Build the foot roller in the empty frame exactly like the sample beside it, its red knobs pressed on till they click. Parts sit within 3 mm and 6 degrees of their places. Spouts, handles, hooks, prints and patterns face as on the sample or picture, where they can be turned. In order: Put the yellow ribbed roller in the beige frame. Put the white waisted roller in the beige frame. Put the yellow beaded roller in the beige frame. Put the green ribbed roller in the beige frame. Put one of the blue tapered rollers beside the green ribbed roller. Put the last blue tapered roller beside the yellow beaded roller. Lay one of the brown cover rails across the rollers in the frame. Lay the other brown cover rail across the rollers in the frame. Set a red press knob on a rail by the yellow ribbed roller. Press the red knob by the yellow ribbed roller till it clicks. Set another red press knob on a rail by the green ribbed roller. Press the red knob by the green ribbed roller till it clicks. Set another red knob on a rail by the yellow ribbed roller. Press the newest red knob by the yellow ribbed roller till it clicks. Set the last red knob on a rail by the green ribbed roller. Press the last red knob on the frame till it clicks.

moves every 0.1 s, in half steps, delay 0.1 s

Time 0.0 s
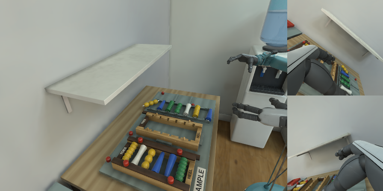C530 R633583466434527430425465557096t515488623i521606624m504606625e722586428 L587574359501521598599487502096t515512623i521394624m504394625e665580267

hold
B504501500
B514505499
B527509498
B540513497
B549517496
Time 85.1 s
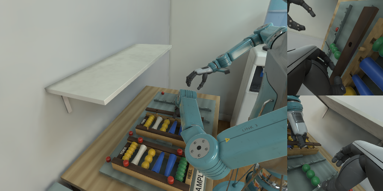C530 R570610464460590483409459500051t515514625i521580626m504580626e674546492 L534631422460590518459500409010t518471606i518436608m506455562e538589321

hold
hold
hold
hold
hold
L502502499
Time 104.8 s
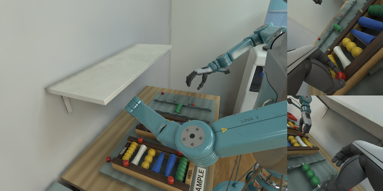C530 R570610464460590483409459500051t515514625i521580626m504580626e674546492 L497632403490599508458503409009t515471624i516438626m507456570e530577322

hold
Rt500497500i499504500m500495498
Rt500489501i498512501m501479487
Rt500481500i496517500m501467468
Rt500478498i495520497m502472460
Ri496514497m501486468
Rt500492498
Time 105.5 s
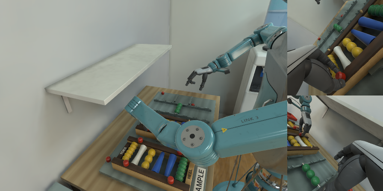C530 R570610464460590483409459500058t515500625i518595626m505551602e674546492 L497632403490599508458504409009t516471624i516438626m507457569e530577322

Rm500498493
Rm500500495
Rt500507501i500497501 Lt500497499i500503499
R500502500499500498500t500513502i500492502 Lt500499500i500501500
R500504500501504496500t500516501i500489501 L500496500t500501500i500499500
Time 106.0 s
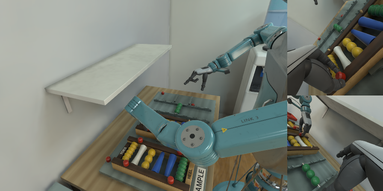C530 R570610464460590483409459500069t515490623i515605624m506543575e674546492 L497632403490599508458504409009t516471624i516438626m507457569e530576322

R500508500502508493500t500513500i500487500 L500488500t500501500i500499500
R500512500503512490500t500510500i500489500 L501478496501498497500t500502500i500498500
R500514500502512489500t500511500i500488500 L505468477504496494500t500502500i500497500
R502514499502514489500t500514500i500487500 L510462454508494491500t500503500i500494500m500500502
R502514499502514489500t500512500i500488500 L515464427511492488500m500501503
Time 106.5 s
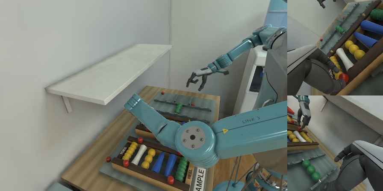C530 R570613464465593487406466506039t515510625i515586625m506543575e672548493 L497627401492599510459506409013t516474624i516435626m507457569e529576318

R501514497504514486500t500509500i500488500 L521470406511488483500t500501500i500497500m499500504e510504389
R500514500504514486500t500500499i500497500m500500499 L524474397512488481500e520502381
R500514500502514489500t500498500i500499500 L523476395514488480500m500500502e530498384
R500514500502514489500t500499500i500499500 L522478393514488480500m500500502
R500514500502514489500t500505499i500494499 L524478392513488483500
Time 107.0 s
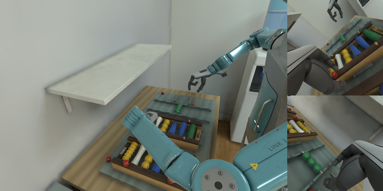C530 R571616465474596493405475517022t515521624i515573625m506543574e669552493 L502619380503598519469519407017t515475624i516430626m506457573e533576289

R500514500504514486500t500502500i500498500 L524480392513488483500
R500514500504514486500t500501500i500499500 L523480395512488481500
R500514500502514489500t500505499i500495499m500500499 L522480397512488481500
R501514502502514489500t500499500i499500500m500500501 L521480406511490483500
R500514500504514488500t500504499i500496499m500501500 L516484429509492489500
